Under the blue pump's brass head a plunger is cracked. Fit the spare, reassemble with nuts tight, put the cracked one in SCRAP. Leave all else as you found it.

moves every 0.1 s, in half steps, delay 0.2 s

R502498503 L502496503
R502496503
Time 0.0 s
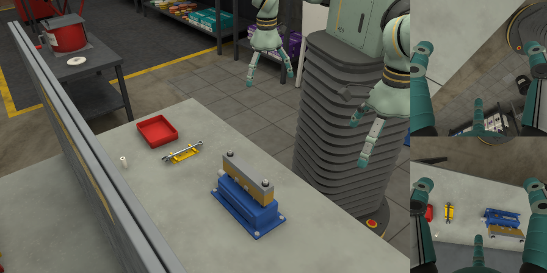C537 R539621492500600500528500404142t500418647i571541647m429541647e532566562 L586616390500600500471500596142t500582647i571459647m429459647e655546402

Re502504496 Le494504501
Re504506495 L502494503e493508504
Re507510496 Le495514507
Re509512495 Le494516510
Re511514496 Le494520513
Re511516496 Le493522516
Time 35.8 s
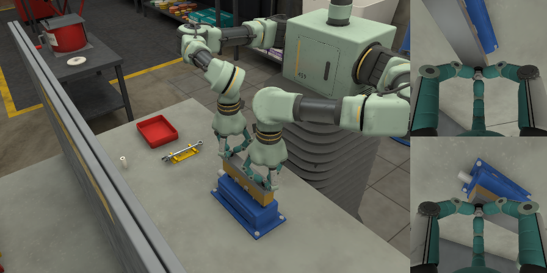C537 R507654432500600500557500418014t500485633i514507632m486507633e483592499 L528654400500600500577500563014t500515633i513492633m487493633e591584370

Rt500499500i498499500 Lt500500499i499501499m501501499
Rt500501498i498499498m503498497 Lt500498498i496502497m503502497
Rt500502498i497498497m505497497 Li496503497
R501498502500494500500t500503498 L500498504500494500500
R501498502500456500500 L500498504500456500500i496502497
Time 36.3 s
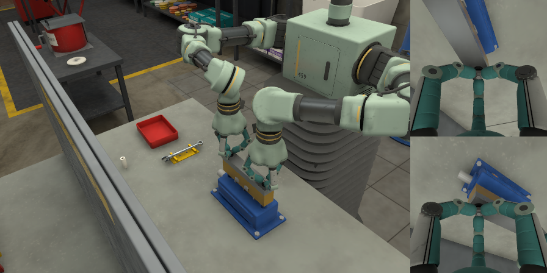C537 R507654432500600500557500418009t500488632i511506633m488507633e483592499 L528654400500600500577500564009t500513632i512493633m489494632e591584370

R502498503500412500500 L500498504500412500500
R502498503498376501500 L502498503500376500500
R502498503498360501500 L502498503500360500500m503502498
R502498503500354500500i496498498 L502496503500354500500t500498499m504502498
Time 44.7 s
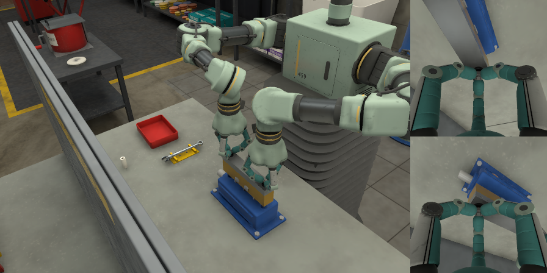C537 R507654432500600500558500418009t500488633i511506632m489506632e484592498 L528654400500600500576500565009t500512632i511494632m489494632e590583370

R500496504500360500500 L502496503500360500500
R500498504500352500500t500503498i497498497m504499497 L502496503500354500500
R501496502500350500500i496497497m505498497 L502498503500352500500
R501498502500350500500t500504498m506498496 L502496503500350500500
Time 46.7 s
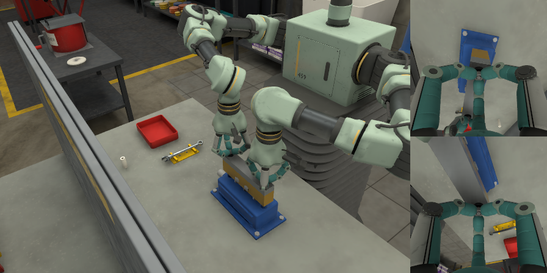C537 R507654432500600500403500525008t500488632i511506632m489506632e488579498 L528654400500600500484500401009t500513632i511494632m489494632e590602367

R500498504500350500500 L502498503500350500500
R500498504500348500500 L502498503500350500500
R500498504500356500500 L502498503500356500500
R500498504500394500500 L501498502500394500500
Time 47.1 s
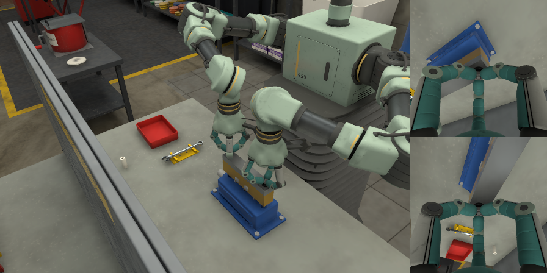C537 R507654432500600500415500448008t500488632i511506632m489506632e488578498 L528654400500600500560500420009t500512632i511493632m489494632e589607367

R500498504500438500500 L501498502500438500500
hold
hold
hold
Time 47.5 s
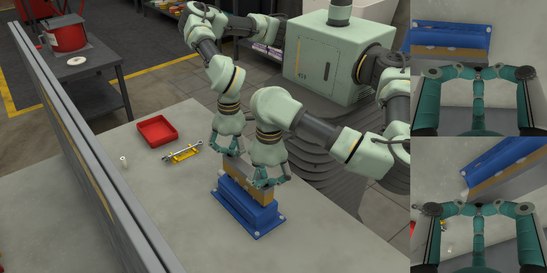C537 R507654432500600500455500411008t500488632i511506632m489506632e488577498 L528654400500600500593500463009t500512632i511493632m489494632e588611368

hold
Rt500502498i496497497m503498498 Lt500498499i497503498m503503498
Rt500501499i499499499m501499499 Lt500499499i499501499m501501499
Rt500499500i501500500m499500500 Lt500501500i500499500m499500500
Rt500498500i502501500m498501500 Lt500502500i502499500m498499500
Rt500496500i503502500m497502500 Lt500504500i503498500m497498500
R501498502t500496500i503502500m497502500
R501498502 L500496504
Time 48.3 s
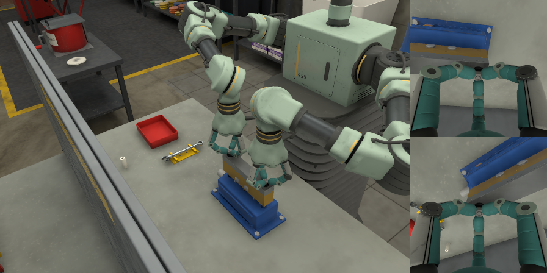C537 R507654432500600500457500410012t500487632i513507632m488507632e488577498 L528654400500600500594500465012t500513632i512492632m488493632e588611368

Rt500498500 L500496504t500502500m499499500
R501498502498508501500 L500496504500508500500i501500500m499500500
R502498503498544501500t500499500m499500500 L500496504500544500500t500501501m499500501
R502498503500588500500 L502496503500588500500t500501501
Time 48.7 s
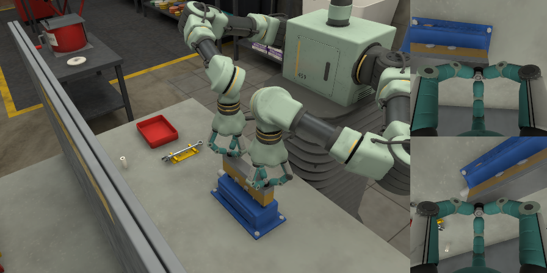C537 R507654432500600500457500410018t500483632i515509632m485509632e488577498 L528654400500600500594500465017t500517632i515491632m486491632e588612368

R502498503500624500500 L501496502500624500500
R501496502500640500500 L501498502500640500500
R501496502500646500500 L501498502500646500500
R500496504500650500500 L502498503500648500500
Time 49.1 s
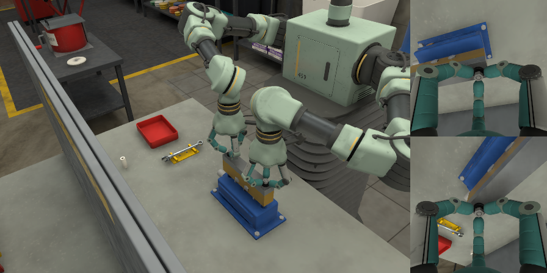C537 R507654432500600500422500437019t500483632i515509632m485509632e488577498 L528654400500600500569500427019t500518632i515491632m485491633e588609367

R500498504500650500500 L502496503500650500500
R500498504498650501500 L500496504500650500500
R502498503498650501500e491520500 L499496503500650500500
R502498503498650501500 L499496503498650501500
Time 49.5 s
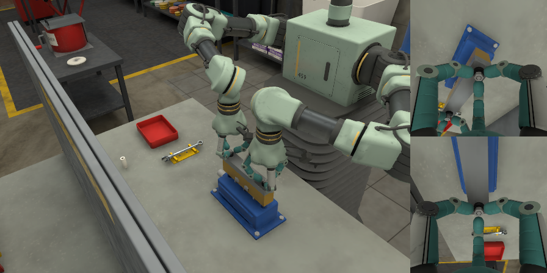C537 R507654432500600500401500512019t500483632i515509632m485509632e488578498 L528654400500600500496500400019t500518633i515491632m485491633e589603367

R502498503500650500500 L501498502498650501500
R499498503500650500500 L502498503500650500500
R501498502500650500500 L502498503500650500500
R501498502498650501500 L501496502500650500500
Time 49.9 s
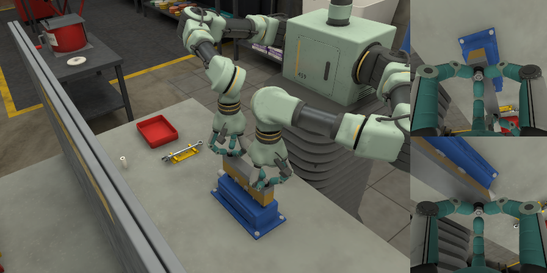C537 R507654432500600500440500580019t500483632i515509632m485509632e487580498 L528654400500600500425500433019t500518633i515491632m485491633e590598367

R502498503498650501500 L500496504500650500500
R502496503500650500500 L502496503500650500500
R500496504500650500500 L502498503500650500500
R499498503500650500500 L501496502500650500500
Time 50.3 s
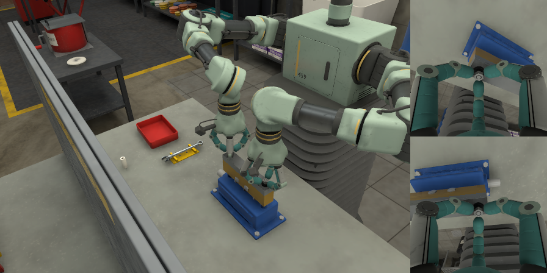C537 R507654432500600500516500599019t500483632i515509632m485509632e486582499 L528654400500600500400500508019t500518633i515491632m485491633e590593368

R501498502500650500500 L499498503500650500500
R501498502498650501500 L499496503500650500500
R502498503500652500500 L502498503500650500500
R500498504500650500500 L502496503500650500500
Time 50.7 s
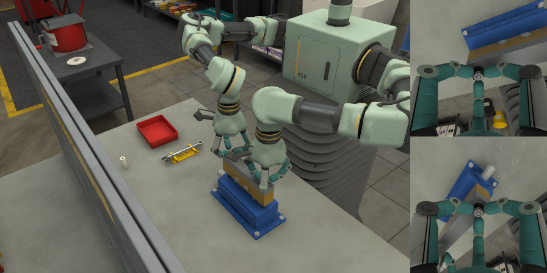C537 R507654432500600500582500557019t500483632i515509632m485509632e485585499 L528654400500600500437500577019t500518633i515491632m485491633e590589369

R502498503500650500500 L502498503500650500500
R499496503498650501500 L499496503500650500500
R501496502498650501500 L499496503500650500500
R500498504500644500500 L501496502500642500500
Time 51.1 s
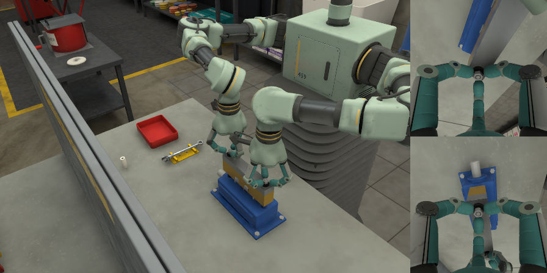C537 R507654432500600500598500480019t500483632i515509632m485509632e484587499 L528654400500600500512500599019t500518633i515491632m485491633e590586369

R502498503500606500500 L502496503500604500500
R502498503500562500500 L502498503500562500500
hold
hold
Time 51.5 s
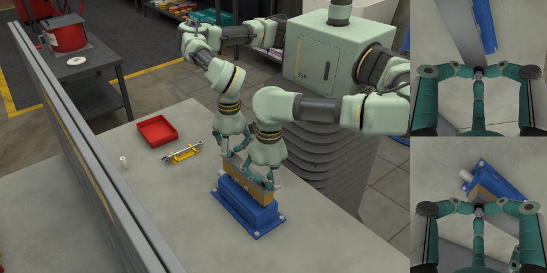C537 R507654432500600500562500421019t500483632i515509632m485509632e484591499 L528654400500600500573500569019t500518633i515491632m485491633e590583370

hold
hold
Rt500504500i497498500m503498500 Lt500496500i497502500m504502500
Ri496498500m504498500 Lt500495500i496502500
Rt500504500i496498500 Lt500495500m505503500
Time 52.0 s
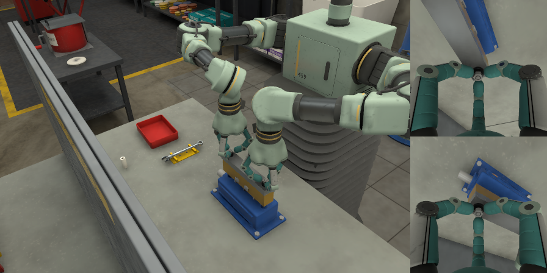C537 R507654432500600500556500417019t500483632i515509632m485509632e484591499 L528654400500600500578500563019t500518633i515491632m485491633e590583370

Rt500504500i496498500m504498500 Lt500496500i496502500m505503500
Ri496498500m500500501 Lt500496500i500500501m500500499
Rt500499500i496497500m499500500 Lt500500499i499501499m502501498
Rt500500499i498499498m503498498 Lt500498498i496502497m505503496
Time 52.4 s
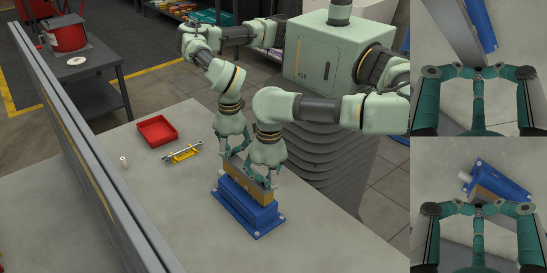C537 R507654432500600500557500418010t500487632i511507633m488507633e484591499 L528654400500600500577500563010t500513633i512493633m489493634e590583370

R499498503t500503498i496498496m506496496 Lt500498497i495503496m506504496
R499498503500494500500t500503498i498498497m506497497 L499498503500492500500t500498498i496502497m505503497
R499498503500456500500m504498498 L500496504500454500500
R500498504500410500500t500502499 L500496504500410500500m504502498
R500498504500374500500i497498498 L502496503500374500500t500498499i497501498
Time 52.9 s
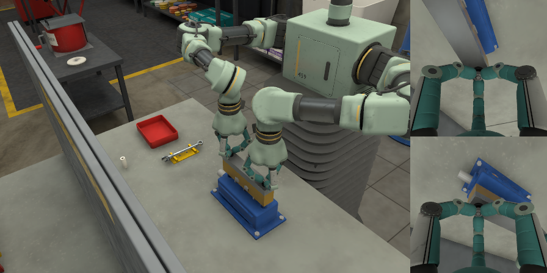C537 R507654432500600500558500418009t500487632i510506632m489506632e484591498 L528654400500600500576500565009t500512632i512494632m489494633e590583370

R500498504500358500500 L502496503500358500500
R499498503500352500500i496498497m504498497 L501496502500352500500i496502498m504503497
R502498503500350500500t500503499m505497497 L501496502500350500500m505503497
R502498503500348500500t500503498i495497497 L501498502500348500500t500497498i494502497m505504496
